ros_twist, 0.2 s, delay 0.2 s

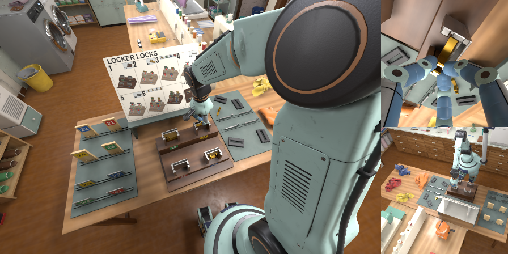R 429 91 187, 3 -12 -99, 98 19 0, 5, tips 0 -18 150, 6 3 145, -6 3 145. Base. Camera 43 201 715, 55 -8 -83, -14 -99 0

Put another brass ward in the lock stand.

twist: {linear: {x: 0.010, y: -0.005, z: -0.037}, angular: {x: 0.19, y: 0.04, z: 0.03}}
gripper: {position: 0.000}
thumb: {thumb_x: 0.000, thumb_y: 0.000, thumb_z: 0.000}
index: {index_x: 0.000, index_y: 0.000, index_z: 0.000}
middle: {middle_x: 0.000, middle_y: 0.000, middle_z: 0.000}
cmd_vel: {linear: {x: 0.000, y: 0.000}, angular: {z: 0.00}}
